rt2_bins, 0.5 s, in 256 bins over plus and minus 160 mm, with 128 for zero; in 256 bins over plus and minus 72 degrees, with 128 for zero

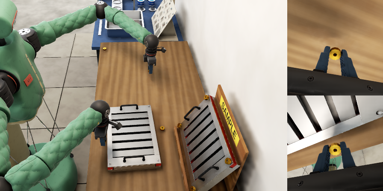R 573 -338 80, 0 0 -100, -7 -100 0, 24. L 808 242 80, 0 0 -100, 16 -99 0, 24. Base. Camera 746 -1233 1154, 1 75 -66, 100 0 2

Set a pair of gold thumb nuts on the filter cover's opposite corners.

0 144 54 126 128 129 150 221 124 34 128 128 128 172 221 128 128 128
